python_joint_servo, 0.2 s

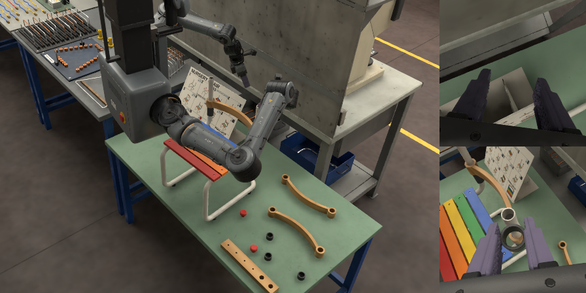R joints 115 83 -86 116 -72 45 -115, 412 -288 537, 15 72 -67, 98 -21 0, 30. L joints 106 30 -114 85 -56 4 -56, 640 155 324, 33 -16 -93, -41 -91 1, 55. Torso joints 413. Base. Camera -540 -1407 1593, 42 63 -66, 85 -53 3
right.servo_j([2.011, 1.451, -1.504, 2.020, -1.250, 0.790, -2.009])
right.gripper.move(0.030)
left.servo_j([1.855, 0.522, -1.992, 1.484, -0.983, 0.078, -0.985])
left.gripper.move(0.055)
torso.move(0.413)
base.move(0.000, 0.000, 0.000)

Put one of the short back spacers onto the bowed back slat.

right.servo_j([2.006, 1.453, -1.504, 2.020, -1.239, 0.795, -2.010])
right.gripper.move(0.000)
